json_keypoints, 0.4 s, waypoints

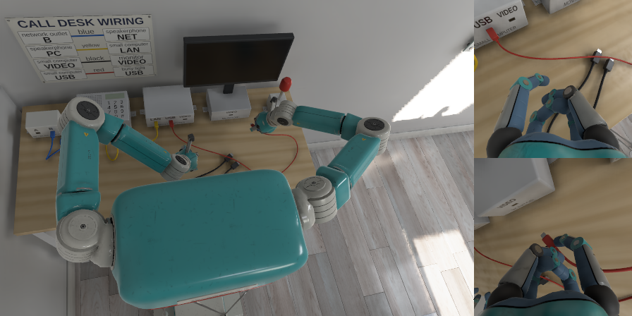R 467 -292 77, 32 26 -91, -85 -35 -40, 0, tips 0 13 105, 11 0 122, 0 -15 78, -10 0 122. L 364 -20 93, 53 -36 -77, 12 -87 48, 0, tips 0 -13 105, 17 0 123, 0 16 78, -16 0 123. Base. Camera -165 91 1196, 40 -22 -89, -21 -97 15
{"right": {"points": [428.9, -322.8, 186.8, 475.8, -288.6, 81.2, 458.8, -295.6, 73.3], "thumb": [0.0, 13.1, 105.3], "index": [10.8, 0.0, 122.4], "middle": [0.0, -15.5, 77.7], "ring": [-10.2, 0.0, 122.0]}, "left": {"points": [301.4, 22.9, 185.9, 365.6, -28.5, 97.9, 363.2, -11.1, 88.3], "thumb": [0.0, -13.0, 105.4], "index": [16.7, 0.0, 123.4], "middle": [0.0, 15.5, 77.8], "ring": [-16.4, 0.0, 123.1]}, "base": [0.0, 0.0, 0.000]}

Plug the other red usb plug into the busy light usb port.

{"right": {"points": [428.0, -366.1, 167.5, 491.2, -350.0, 66.2, 473.7, -352.3, 56.9], "thumb": [0.0, 15.7, 101.7], "index": [-7.6, 0.0, 111.2], "middle": [0.0, -17.3, 79.2], "ring": [9.5, 0.0, 109.2]}, "left": {"points": [315.7, 21.1, 198.1, 363.5, -25.1, 97.8, 356.5, -8.7, 88.8], "thumb": [0.0, -15.6, 101.7], "index": [16.6, 0.0, 123.5], "middle": [0.0, 16.8, 78.7], "ring": [-16.3, 0.0, 123.1]}, "base": [0.6, 0.0, 0.000]}
